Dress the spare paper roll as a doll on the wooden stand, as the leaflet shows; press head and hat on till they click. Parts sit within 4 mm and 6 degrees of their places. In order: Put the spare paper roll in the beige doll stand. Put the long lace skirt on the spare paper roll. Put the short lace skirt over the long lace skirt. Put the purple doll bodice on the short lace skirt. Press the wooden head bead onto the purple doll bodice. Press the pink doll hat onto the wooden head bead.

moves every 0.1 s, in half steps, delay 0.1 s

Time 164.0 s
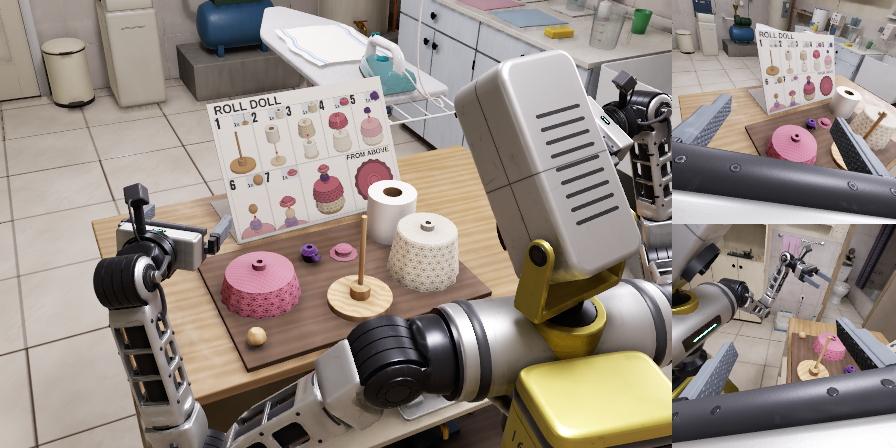C533 R582610475412518456452462579110e653667484 L447630458515518597599504484110e460687387

hold
R500494500 L500494500
R500480500e500480500 L500480500e500480500
R500464500e500464500 L500464500e500464500
R500452500e498454501 L500452500e498454501
R500450500e497450504 L500450500e496450500
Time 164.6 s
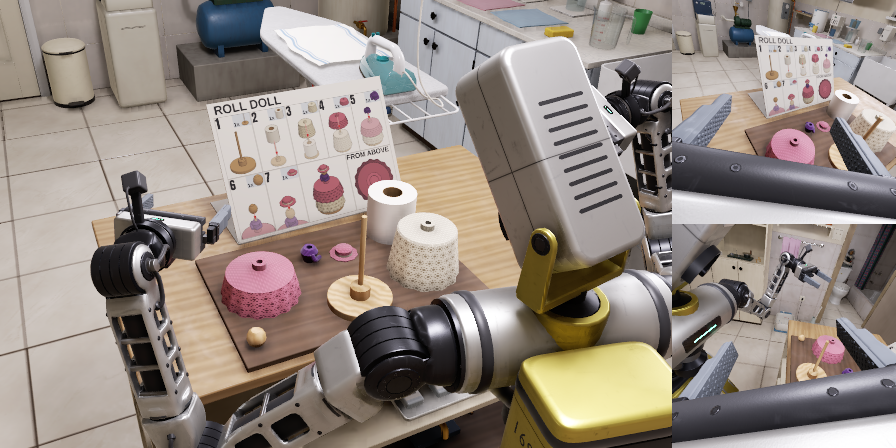C533 R582604475412518456452462579110e653663485 L447624458515518597599504484110e459682387

R500452500e499452503 L500452500e497452499
R500460500e502460499 L500460500e502460499
R500474500e503472494 L500474500e509472500
hold
hold
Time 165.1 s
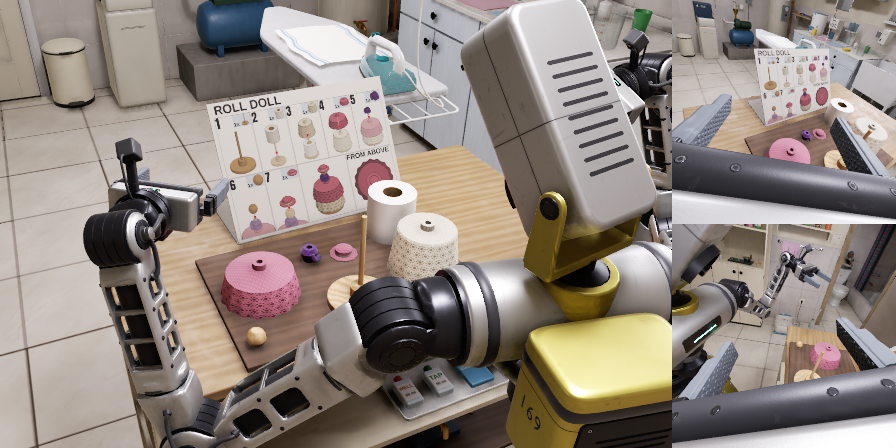C533 R582594475412518456452462579110e653651485 L447614458515518597599504484110e459671387

hold
hold
hold
B500500502
B499500512
B498500526
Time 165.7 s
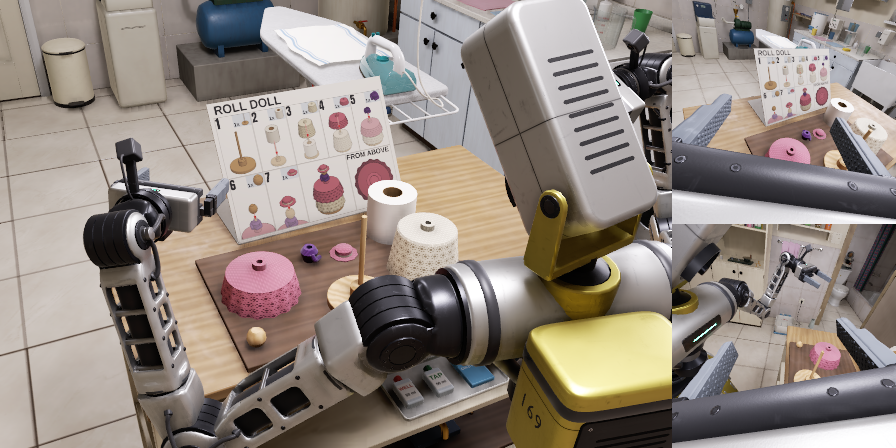C533 R582594475412518456452462579110e653651484 L447614458515518597599504484110e460671387

L498500496 B498500542
R497500499 B497500554
B497500564
L499500498 B496500570
B496499572
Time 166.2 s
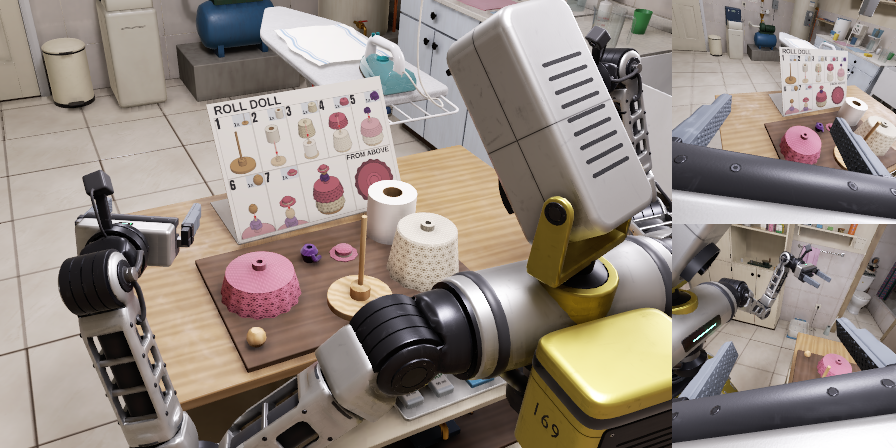C533 R569594474421518442440462571110e637651494 L439614434499518598600504501110e463671367

B496499570
B496500565
B497500556
B498500545
B498500531
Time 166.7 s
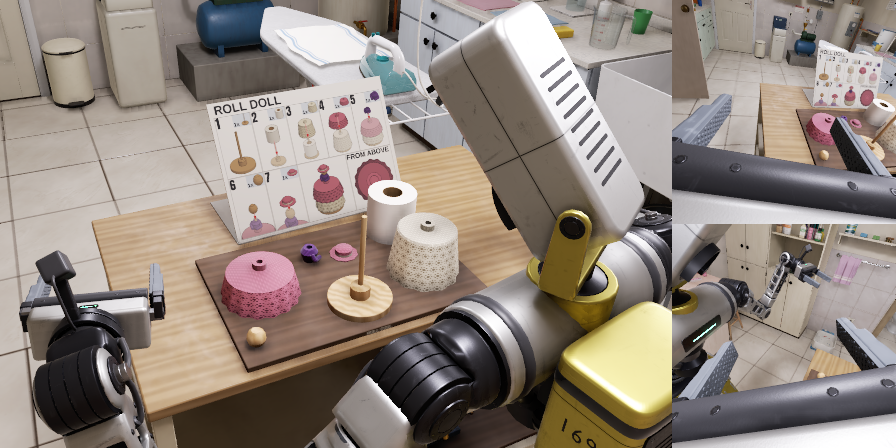C533 R549594467439518423423462552110e608651506 L434614394473518594596504527110e476671335

B499500515
R503500501 L500500504
hold
hold
hold
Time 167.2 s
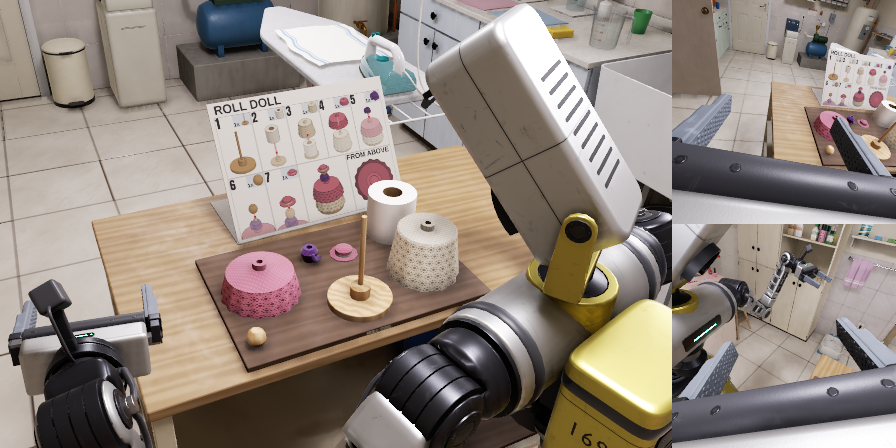C533 R546595466442518421421462549110e606651506 L434614389469518593595504531110e477671332

hold
hold
R498504505499504498500
R497510511497508495500
R494518523497516490500
R491526534495524487500
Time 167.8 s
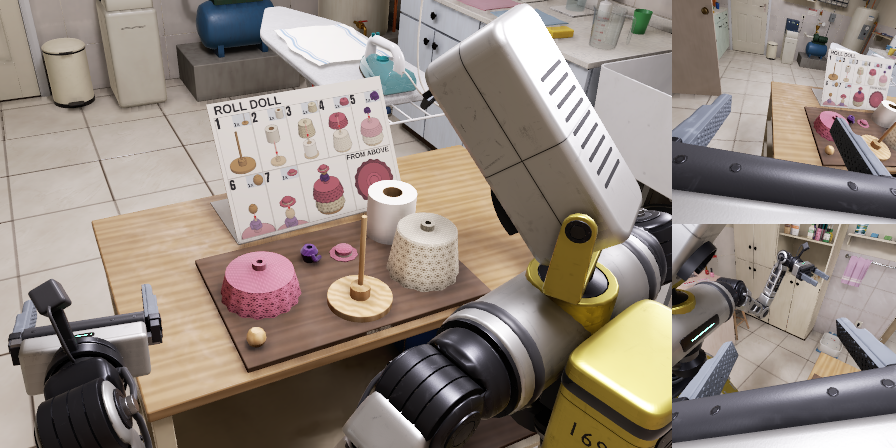C533 R546595467440518422422464552110e607652506 L434614389469518593595504531110e477671332

R488532541494528485500
R488536545495530482500
R489536547494532480500
R489536547494534480500
R488536545494532480500
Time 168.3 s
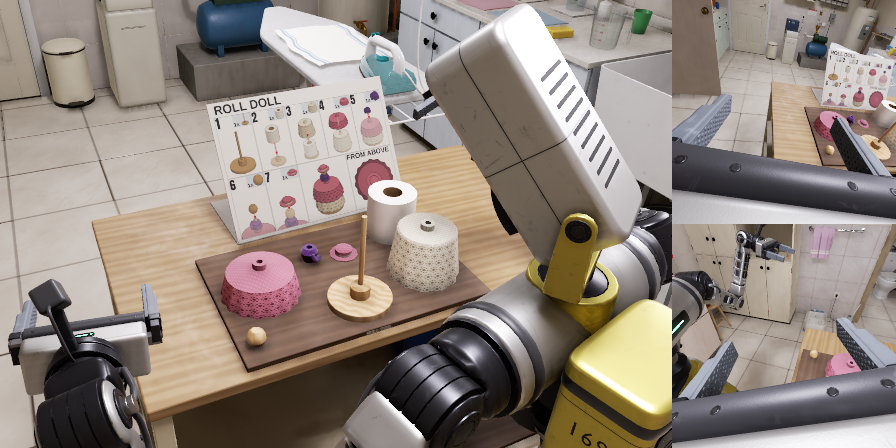C533 R543605479424526441436480574110e621654505 L434614389469518593595504531110e477671332

R488538545492532481500
R490538546493532483500
R491538548495532482500
R491536548494532480500
R490538546494532480500
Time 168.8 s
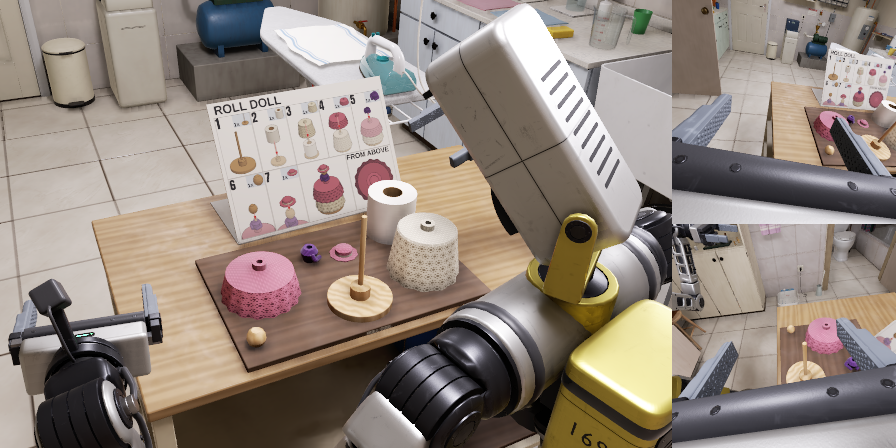C533 R540614490415536461456492589110e629653504 L434614389469518593595504531110e477671332

R492538545495532482500
R493538547495532482500
R493538547492532481500
R493536547492532481500
R493536547494532480500
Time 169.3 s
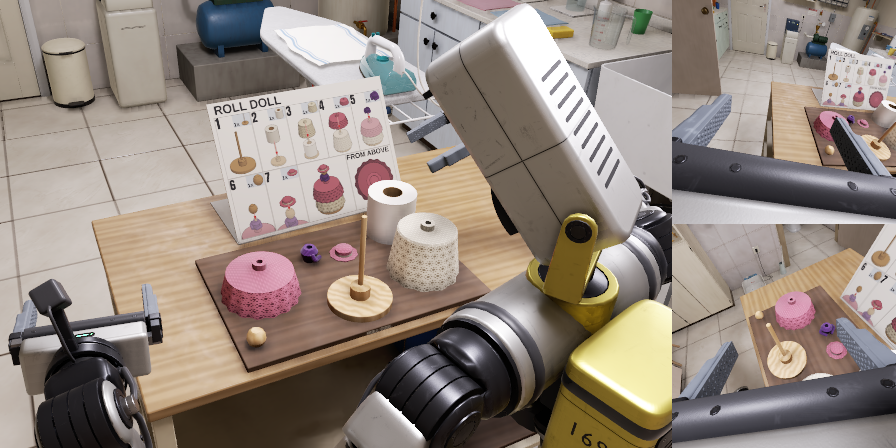C533 R538624503414549484484504599110e634650504 L434614389469518593595504531110e477671332

R495538546495532482500
R495538546495532482500
R495538546494532480500
R495536546494532480500
R497538545495532482500
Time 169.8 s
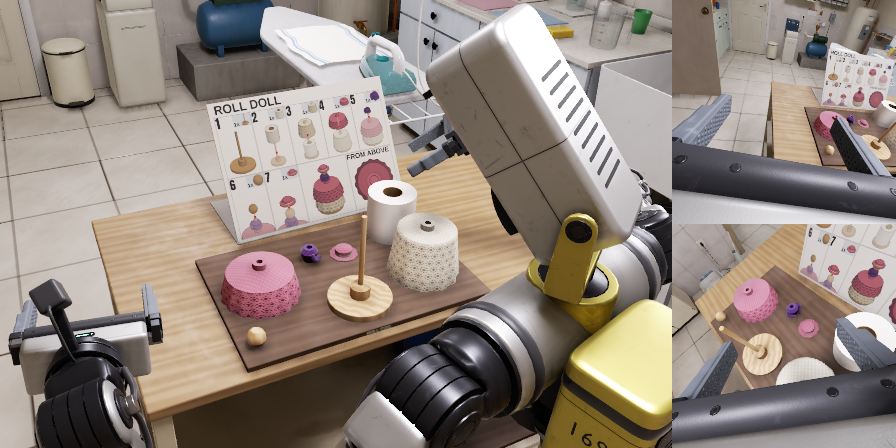C533 R536635516424565507518510598110e632646505 L434614389469518593595504531110e477671332

R497538545495532482500
R498538544492532481500
R497538542492532481500
R497536542495532482500
R497538542495532482500
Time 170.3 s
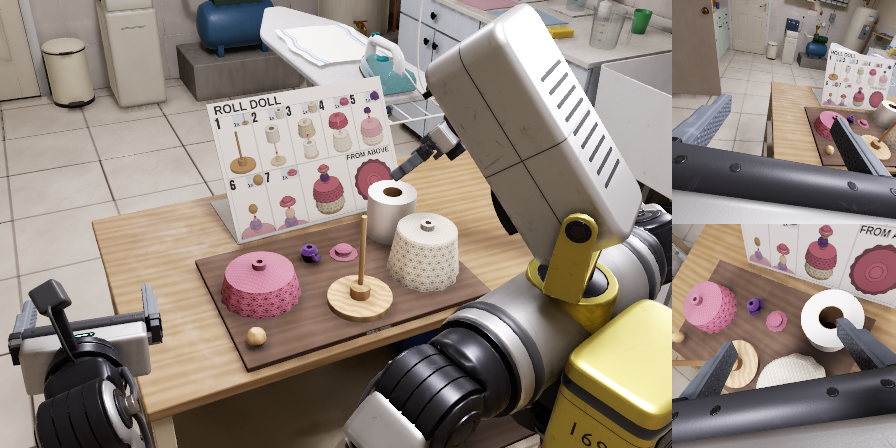C533 R536646528441577523548510587110e625645507 L434614389469518593595504531110e477671332

R497538542494532480500
R498540539494532480500
R499540537495532482500
R499538532495530482500
R500536525494526485500
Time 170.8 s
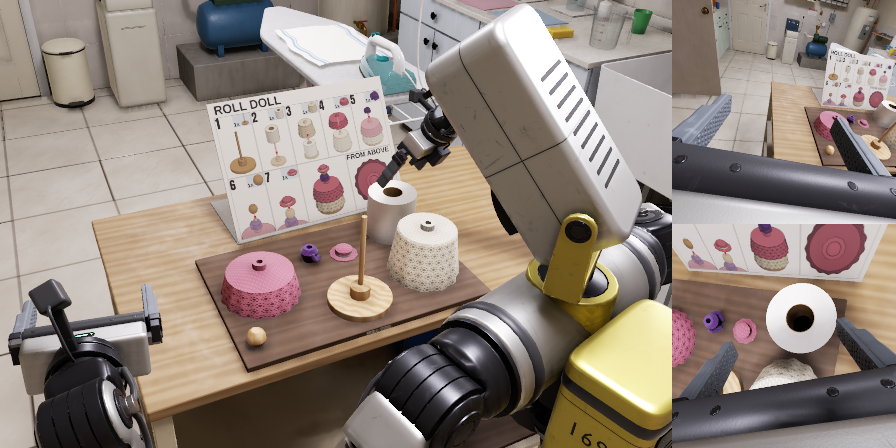C533 R535656539464587533573504569110e615644509 L434614389469518593595504531110e477671332

R499528516496520488500
R500518509499512494500
R500508504
R501504502499502498500
hold
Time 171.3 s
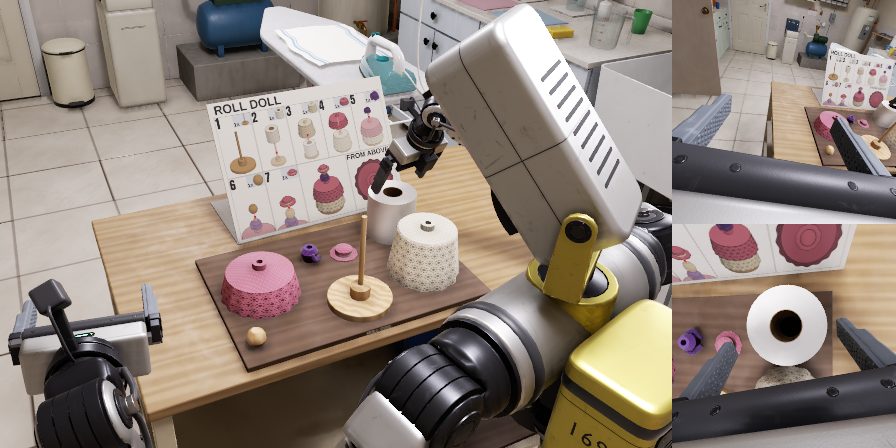C533 R535662542474590535581500559110e612645509 L434614389469518593595504531110e477671332

R499500498500500500500
hold
R499508503
R497520506
R496534509
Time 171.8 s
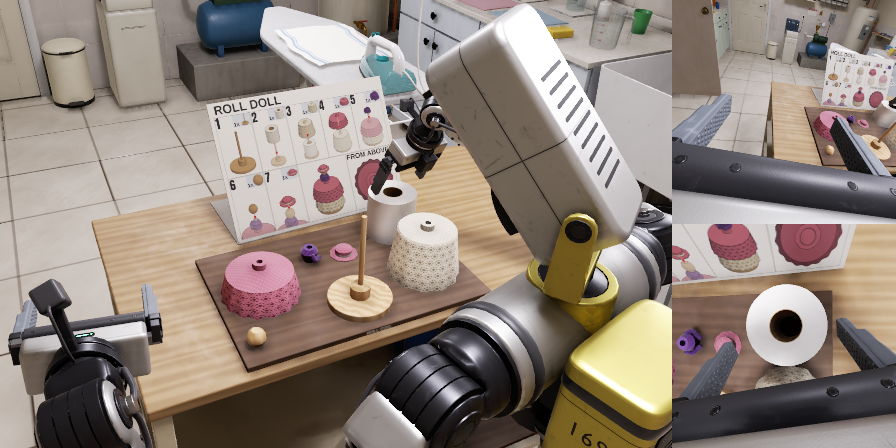C533 R535662542475590535581500559110e612645509 L434614389469518593595504531110e477671332

R494544510
R494548510
R494544510
R495534507
R497522504
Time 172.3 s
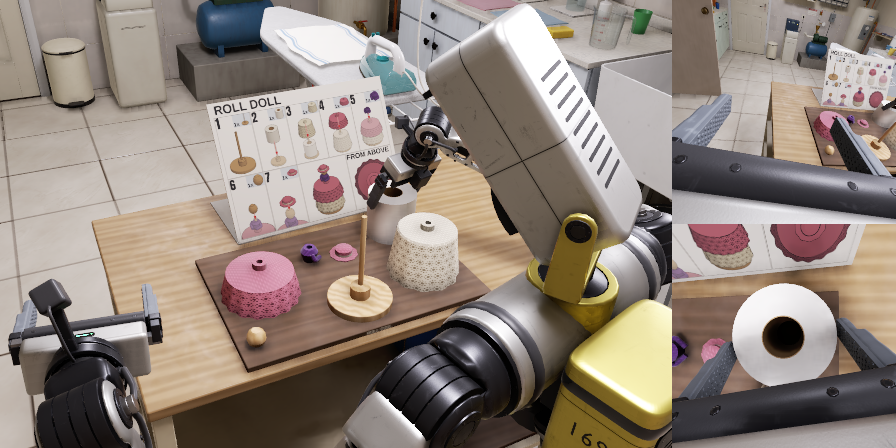C533 R534674545475590535581500559110e612650507 L434614389469518593595504531110e477671332

R498510501
R500504500
hold
hold
R500498500500500500486
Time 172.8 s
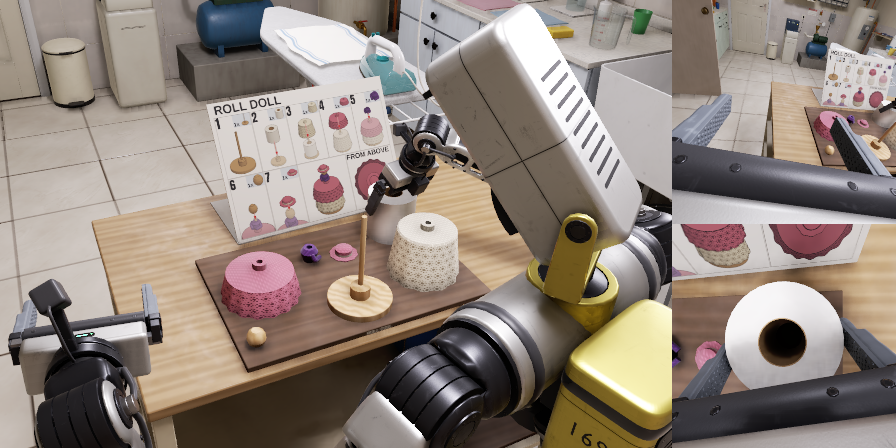C533 R533676546475590535581500559110e612650507 L434614389469518593595504531110e477671332

hold
R500500500
hold
R500498500
R500488500500498500500
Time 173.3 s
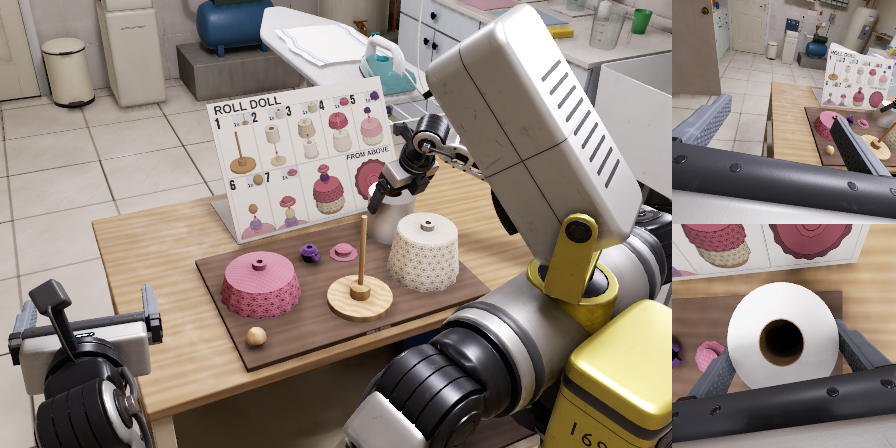C533 R533676546475590535581500559098e612650507 L434614389469518593595504531110e477671332

R500470500500496500500
R499440498500492500500
R496414493500488500500
R494398485500486500500
R492392477500486500500e472458508
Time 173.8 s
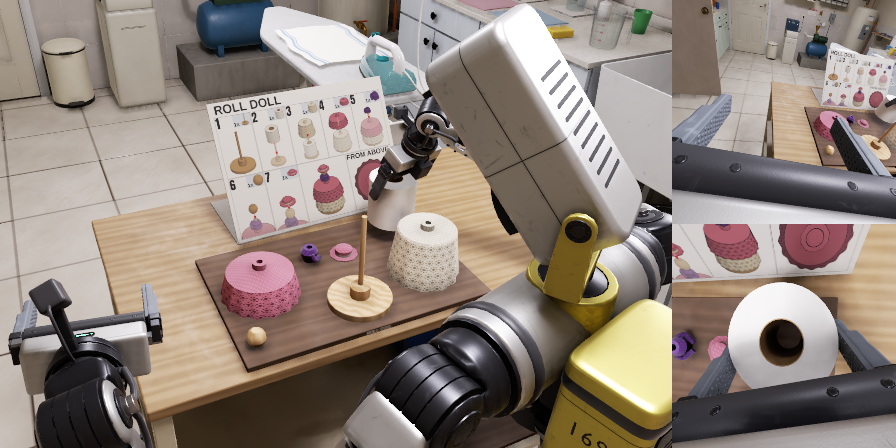C533 R533665545473590533577500563097e611645509 L434614389469518593595504531110e477671332

R487394464501484502500e477448508
R485400451500484500500e484428508
R481412435500484500500e492422506
R476426420500484500500e494424501 Le500500500
R471444407500484500500e492430498
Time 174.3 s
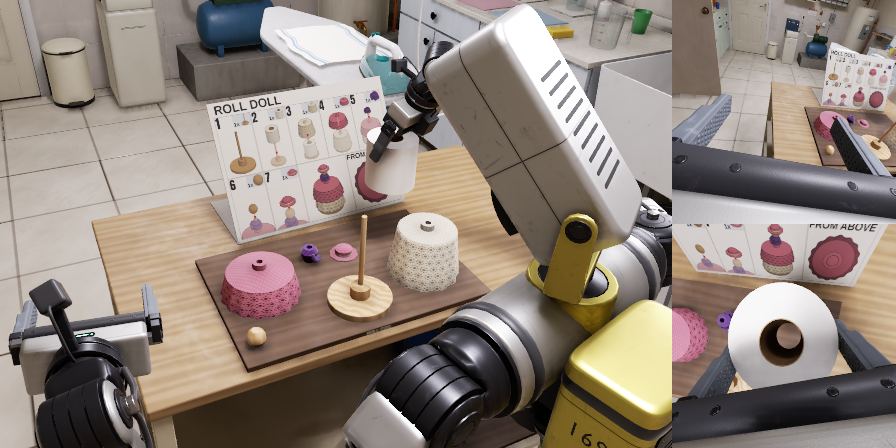C533 R529636531468590529566500575097e606625511 L434614389469518593595504531110e477671332

R470456401500486500500e490434494
R470462396500486500500e484438491
R470462396498484501500e479438486
R470466396498484501500e467450484
R469474399500484500500e461458482
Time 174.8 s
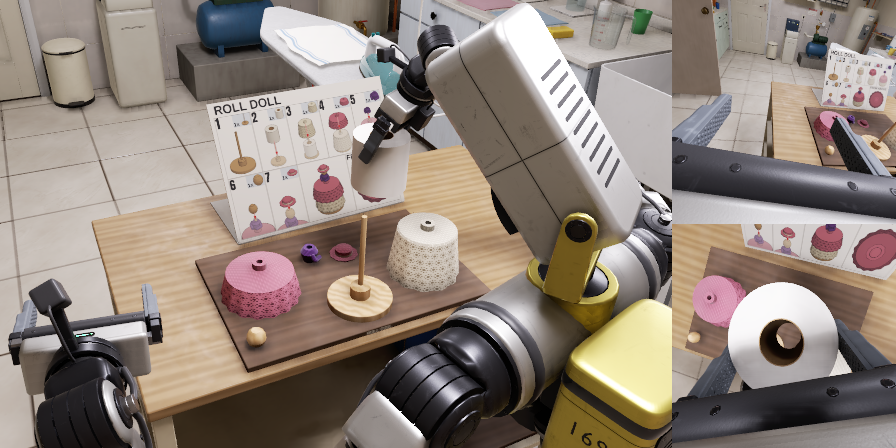C533 R521624504464590524555500583097e600608508 L434614389469518593595504531110e477671332

R473490410500486500500e471464484
R479506430498488501500e478480489
R489520458498492501500
R495526482500496500500
R498518496500498500500
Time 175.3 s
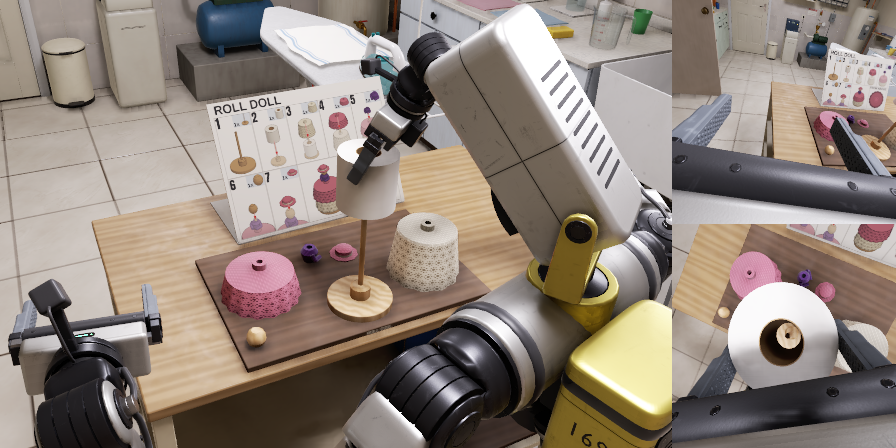C533 R515624486462590520547500588097e595604505 L434614389469518593595504531110e477671332

hold
R500500500
hold
R500502500
R500512500
R500528500
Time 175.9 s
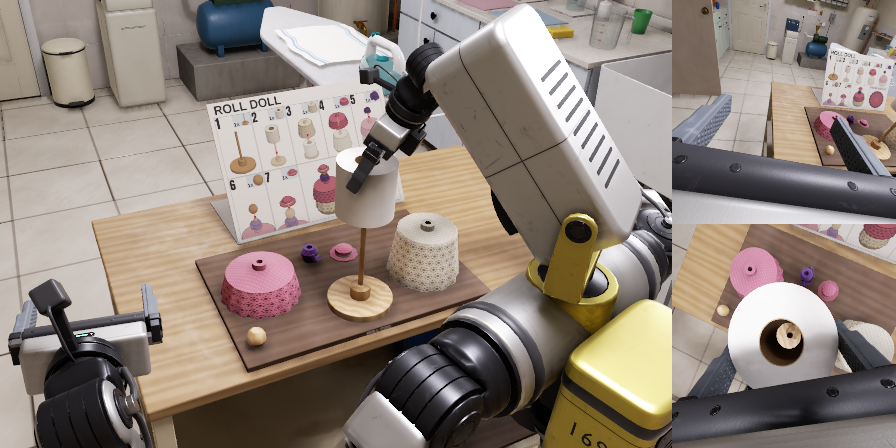C533 R515627486462590520546500589097e595606506 L434614389469518593595504531110e477671332

R501554502
R501578502
R501596502
R500602500
R502602499
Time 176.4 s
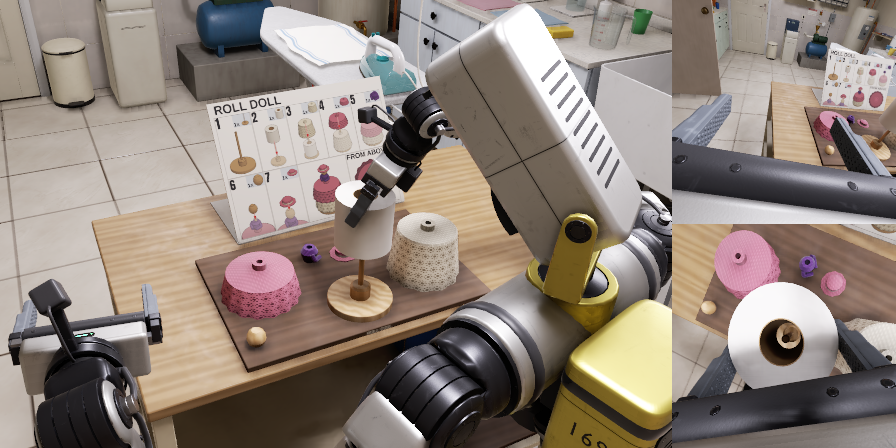C533 R515649486462590520546500589097e597617509 L434614389469518593595504531110e477671332

R502596499
R500574500
R499552498
R500540500
R502536499
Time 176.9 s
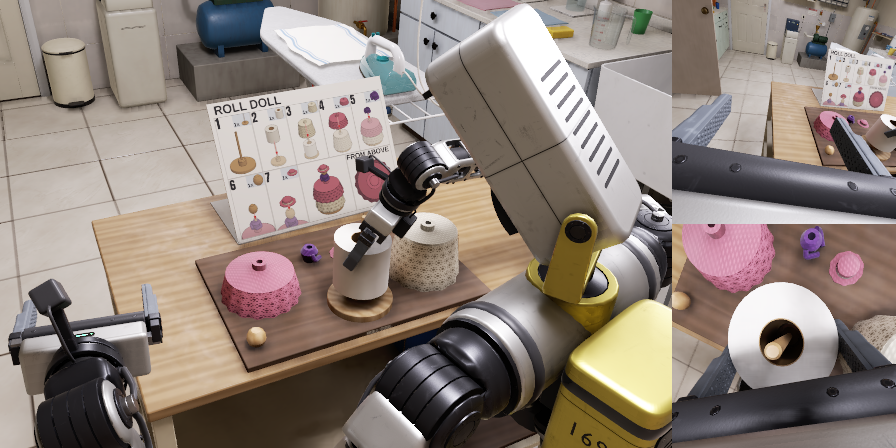C533 R515668486462590520546500589097e599627510 L434614389469518593595504531110e477671332

R500530500
R500524500
hold
hold
R500500500
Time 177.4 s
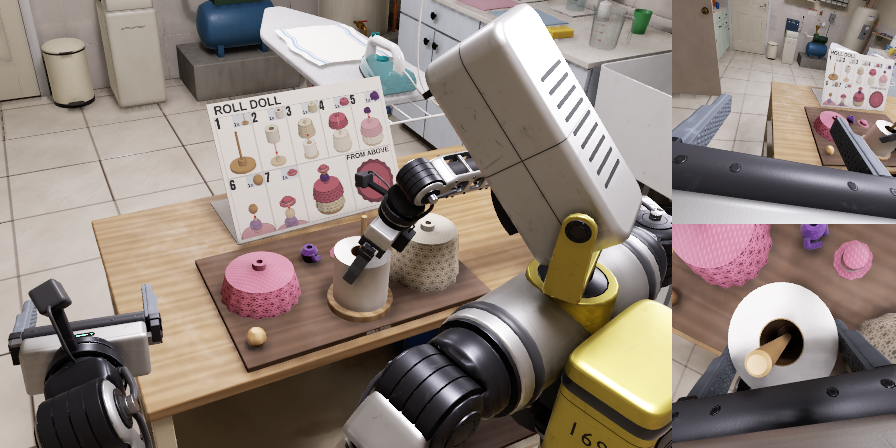C533 R515673486462590520546500589097e599629510 L434614389469518593595504531110e477671332

hold
R500500500500500500513
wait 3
R502498499
R505488497
R509476495e503480501
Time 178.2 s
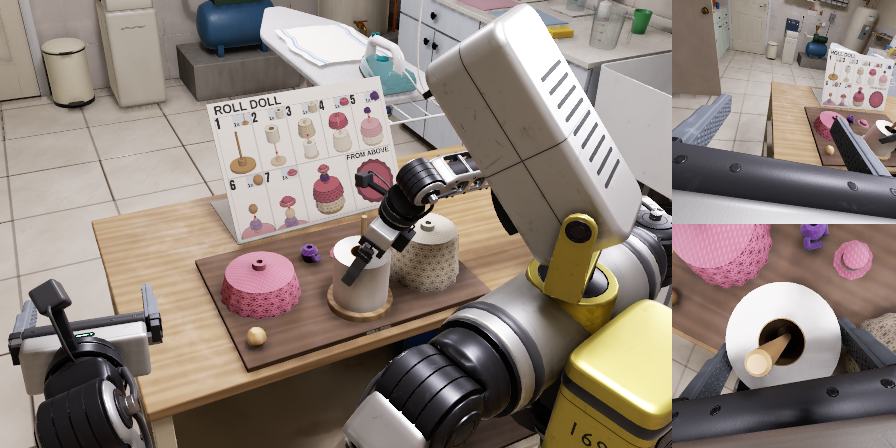C533 R515672486462590520546500589110e599629510 L434614389469518593595504531110e477671332

R516462492
R523450492
R533452503499506498500
R543460520499514498500
R557470544498522496500
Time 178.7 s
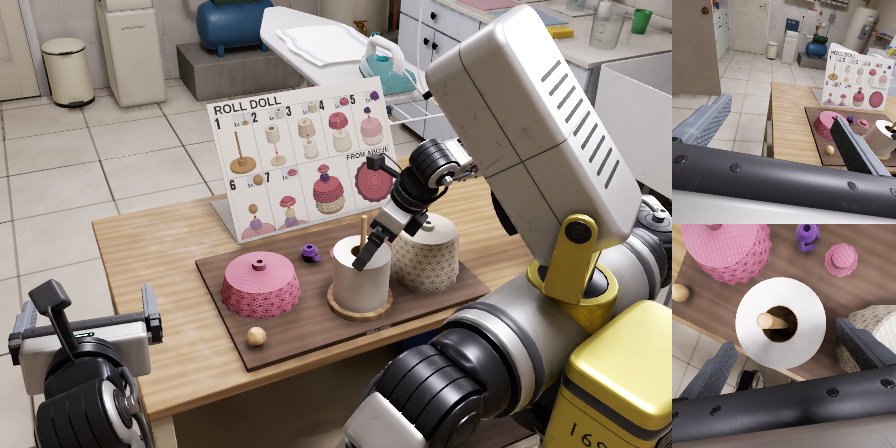C533 R520662485462590520547500588110e603623510 L434614389469518593595504531110e477671332

R571474562498526496500
R577480572496528497500
R576486575496528497500
R570498572498526496500
R559506564500522496500
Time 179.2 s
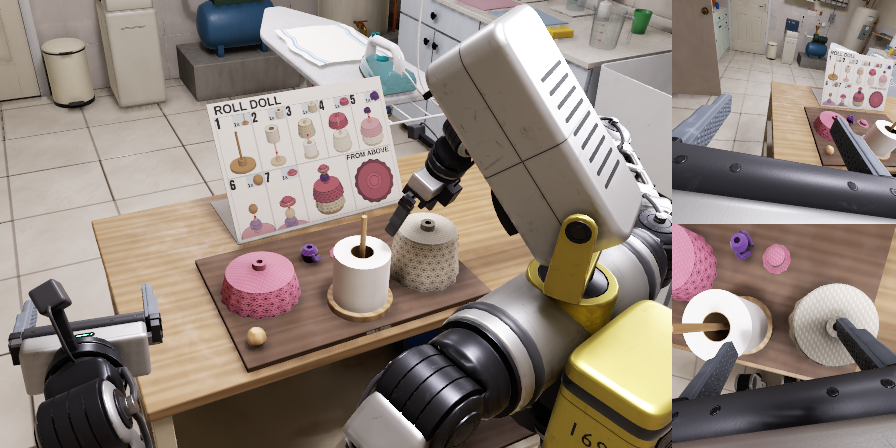C533 R541656503470592527568501573110e626622510 L434614389469518593595504531110e477671332

R540514545499516498500e538502491
R518516525499510498500e520500496
R506512511
hold
R500500500
